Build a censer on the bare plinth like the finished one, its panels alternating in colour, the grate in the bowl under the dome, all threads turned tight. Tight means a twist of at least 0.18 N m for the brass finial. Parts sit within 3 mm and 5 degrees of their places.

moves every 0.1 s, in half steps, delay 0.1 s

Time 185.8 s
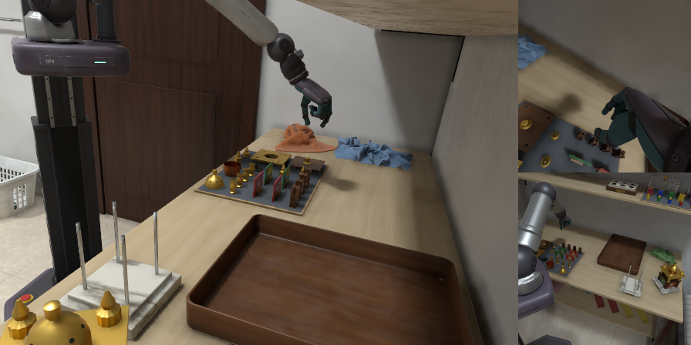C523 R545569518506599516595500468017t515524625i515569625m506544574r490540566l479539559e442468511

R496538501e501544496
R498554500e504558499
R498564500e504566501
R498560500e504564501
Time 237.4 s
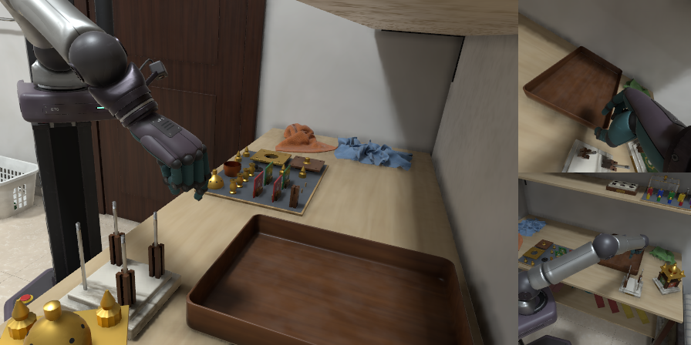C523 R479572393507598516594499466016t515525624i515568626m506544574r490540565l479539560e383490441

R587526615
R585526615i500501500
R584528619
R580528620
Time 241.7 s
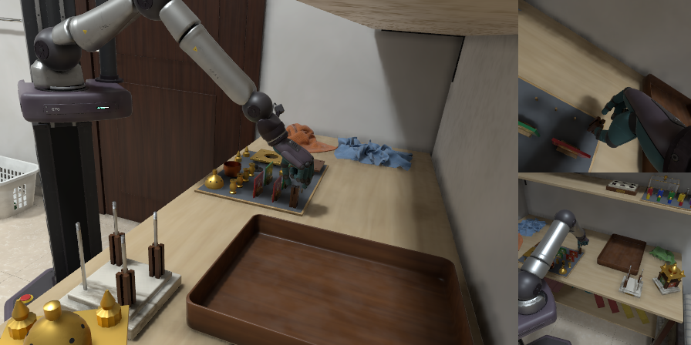C523 R533604482505598517595500469017t515525624i515569626m506544574r490540565l479539560e436496488

R498520500
hold
hold
hold
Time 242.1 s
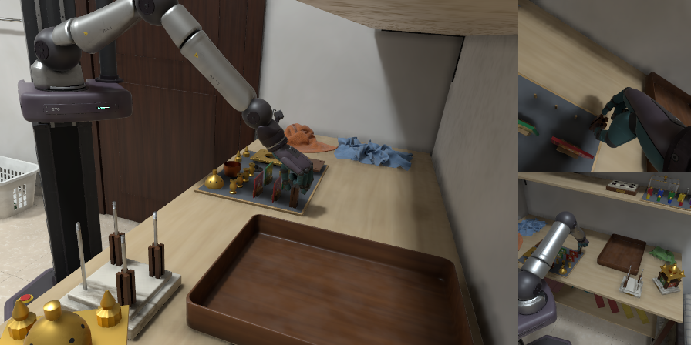C523 R533607482505598517595500469017t515525624i515569626m506544574r490540565l479539560e437498487

Rt500505500i500493500
hold
Rt500505500i500493499
Rt500504500i501493499
Rt500504500i501494500
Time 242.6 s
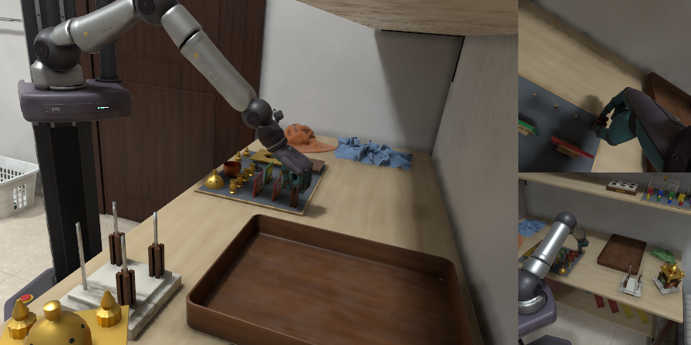C523 R533607482505598517595500469009t515529624i515562625m506544574r490540565l479539560e437498487

Rt500502499i500497499
Rt501509497i501492497m500500498r500500499l500500498
Rt501515495i502486494m500500497r500500497l501500497
Rt501517495i502485495
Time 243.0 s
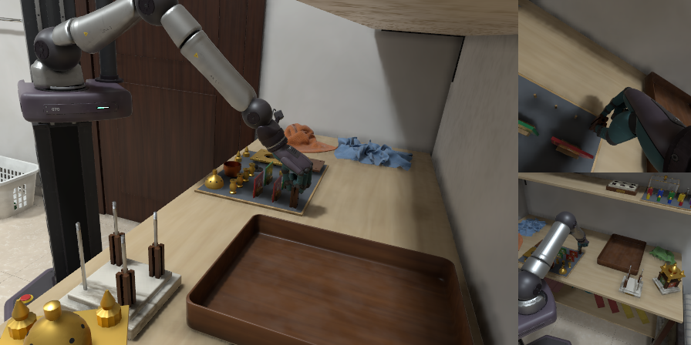C523 R533607482505598517595500469007t515530624i516560625m506544574r490540565l479539559e437498487

Ri502485495m500500497r500500497l501501497
R496494501m500500497r500500497
R498482500t502516495m500500497l500500498
R498466500m500500497r500500497l500500498
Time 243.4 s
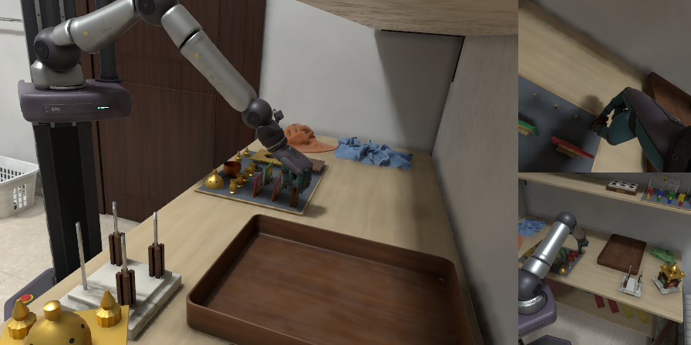C523 R533607482505598517595500469006t515531624i516560625m506544570r491540562l479540556e437498487

R498456500
R496456501m500500497r500501497l500501498
R496468501
Ri503484494m500500497r499501498l500501498
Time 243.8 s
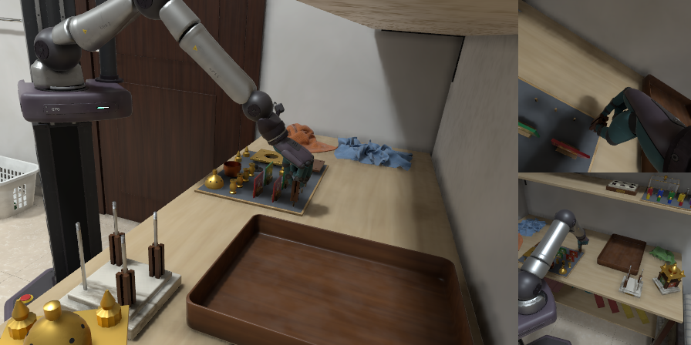C523 R532601482505598517595500469006t515531624i516560625m506544567r491541558l479540553e435493488

hold
Rm500500497r499501499
hold
Rm500501498r500502499l500501499
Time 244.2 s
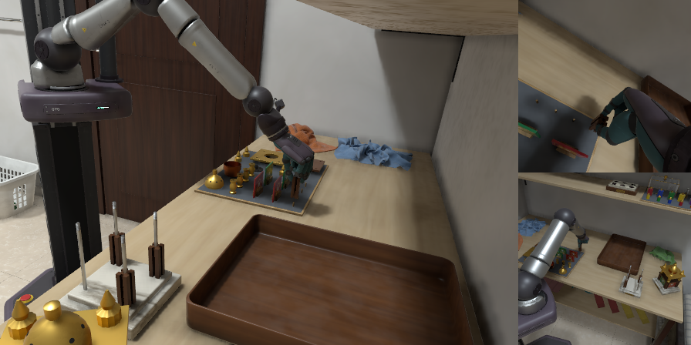C523 R533600482505598517595500469006t515531624i516560625m507544564r490541557l478541552e435493488

R496488499
R493470495
R477452479
R453442452
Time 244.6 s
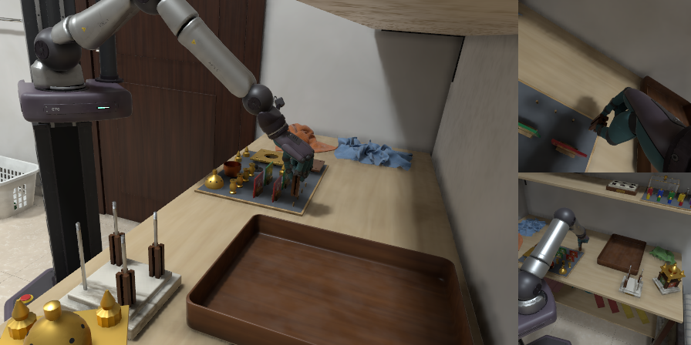C523 R532596481505598517595500469007t515531624i516560625m507545562r490543556l478542551e433490488

R431442427
R416444409
R411446404
R407448402
